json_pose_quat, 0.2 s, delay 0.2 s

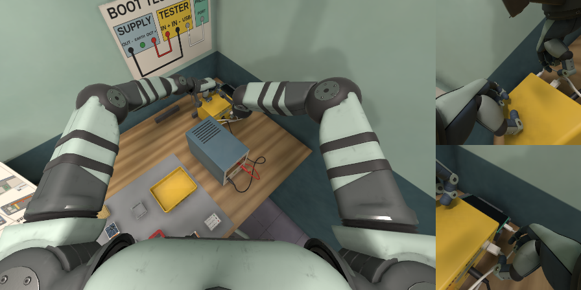R 629 -68 862, 22 36 -91, 68 -73 -13, 16, tips 14 19 90, 14 60 91, 5 36 62, -8 34 56. L 688 30 905, 15 -29 -94, -68 66 -31, 15, tips 14 -20 91, 14 -59 92, 5 -36 62, -9 -34 56. Base. Head 1 60. Camera 121 2 1468, 50 1 -87, 2 -100 0
{"right": {"position": [0.629, -0.068, 0.862], "rotation": [0.135, -0.913, -0.345, -0.170], "gripper": 0.016, "thumb": [0.014, 0.019, 0.090], "index": [0.014, 0.060, 0.091], "middle": [0.005, 0.036, 0.062], "ring": [-0.008, 0.034, 0.056]}, "left": {"position": [0.688, 0.030, 0.905], "rotation": [0.016, -0.375, 0.912, -0.166], "gripper": 0.015, "thumb": [0.014, -0.020, 0.091], "index": [0.014, -0.059, 0.092], "middle": [0.005, -0.036, 0.062], "ring": [-0.009, -0.034, 0.056]}, "base": [0.000, 0.000, 0.000], "head": [0.024, 1.047]}

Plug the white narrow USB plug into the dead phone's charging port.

{"right": {"position": [0.631, -0.066, 0.859], "index": [0.014, 0.059, 0.091]}, "left": {"position": [0.688, 0.030, 0.900], "rotation": [0.016, -0.374, 0.912, -0.167], "thumb": [0.014, -0.021, 0.091], "index": [0.015, -0.058, 0.092]}, "head": [0.023, 1.045]}
